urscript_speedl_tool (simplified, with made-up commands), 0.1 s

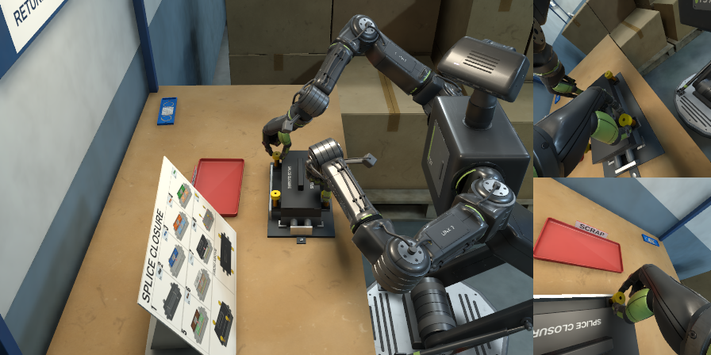R 6 904 1223, 1 100 0, -85 0 53, 10, tips 16 29 124, 16 64 125, 6 44 72, -10 40 64, -21 39 58. L 132 903 1047, -1 100 -1, -5 -1 -100, 10, tips 15 -30 124, 15 -66 125, 6 -44 73, -10 -40 66, -21 -39 59. Base. Camera 996, -2 63 78, 100 2 0

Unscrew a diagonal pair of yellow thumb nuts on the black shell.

right: speedl(in_tool([-0.002, 0.000, -0.004, 0.00, 0.00, -1.79]), a=5)
right: rq_move(255)
right: set_thumb([0.000, 0.000, 0.000])
right: set_index([0.000, 0.000, 0.000])
right: set_middle([0.000, 0.000, -0.011])
right: set_ring([0.000, 0.000, -0.013])
right: set_little([0.007, 0.001, -0.012])
left: speedl(in_tool([-0.005, -0.003, -0.003, 0.05, -0.01, -1.73]), a=5)
left: rq_move(255)
left: set_thumb([0.000, -0.017, 0.001])
left: set_index([0.001, 0.010, -0.001])
left: set_middle([-0.005, 0.000, -0.015])
left: set_ring([0.000, 0.000, -0.015])
left: set_little([0.000, 0.000, 0.000])
set_base([0.000, 0.000, 0.00])
